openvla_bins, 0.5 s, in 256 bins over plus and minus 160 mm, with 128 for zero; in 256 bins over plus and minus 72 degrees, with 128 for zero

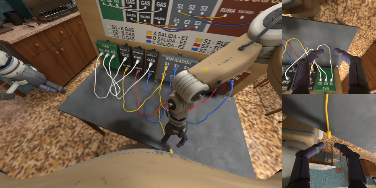R 151 237 431, 7 89 45, 99 -12 9, 26, tips 0 -22 146, 0 21 147. L -362 -10 408, 4 40 91, -99 -14 10, 27, tips 0 22 146, 0 -22 146. Base. Head 0 54. Camera 566, 0 -58 -81

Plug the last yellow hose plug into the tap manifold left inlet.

129 140 136 128 123 121 53 128 128 128 128 128 128 128 128 128 128 128 128 55 128 128 128 128 128 128 128 128 128 128 128
